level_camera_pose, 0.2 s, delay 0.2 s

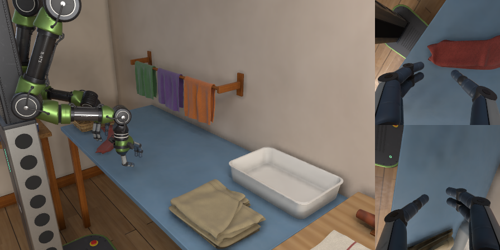R -251 689 1304, 27 85 44, 43 -52 74, 34, tips 0 -26 146, 12 25 146, -12 25 146. L -474 715 1628, 0 100 1, 32 -1 95, 53, tips 0 35 145, 12 -34 146, -12 -34 147. Base. Camera 811, -1 38 93, 100 3 0
R437672576527585544543448574034t500500500i500500500m500500500 L381679657500600501532499595053t500500500i500500500m500500500 B500500500

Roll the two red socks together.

L377688658502600505528495596053t500501500
